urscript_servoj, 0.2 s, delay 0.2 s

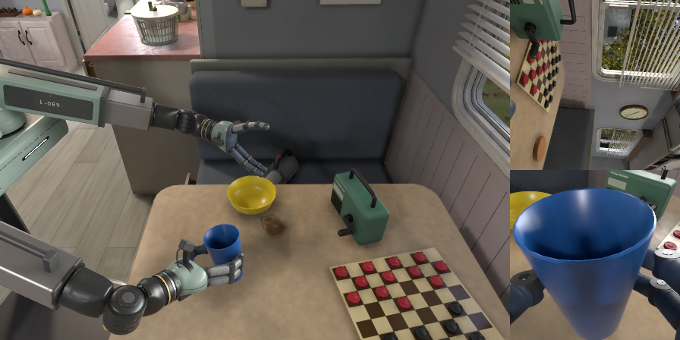R joints 6 70 144 79 -60 -22, 699 -33 135, 50 80 -33, 87 -47 16, 59, tips 0 -42 145, 12 35 147, -12 34 146. L joints 19 71 94 107 -42 64, 736 249 222, 94 -34 -7, 6 -2 100, 126, tips 0 75 145, 12 -74 147, -12 -74 147. Torso joints 644. Camera 845 -494 760, -13 77 -63, 99 16 -1
servoj([0.1109, 1.2219, 0.144, 1.3733, -1.0532, -0.3874]) # right
rq_move(135) # right
set_thumb([0.000, -0.042, 0.145]) # right
set_index([0.012, 0.035, 0.147]) # right
set_middle([-0.012, 0.034, 0.146]) # right
servoj([0.3396, 1.2318, 0.094, 1.8697, -0.7245, 1.1254]) # left
rq_move(0) # left
set_thumb([0.000, 0.075, 0.145]) # left
set_index([0.012, -0.074, 0.147]) # left
set_middle([-0.012, -0.074, 0.147]) # left
set_torso([0.644])

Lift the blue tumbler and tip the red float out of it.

servoj([-0.0420, 1.2808, 0.188, 1.4339, -0.8753, -0.6249]) # right
rq_move(165) # right
set_thumb([0.000, -0.033, 0.144]) # right
set_index([0.012, 0.027, 0.146]) # right
set_middle([-0.012, 0.028, 0.146]) # right
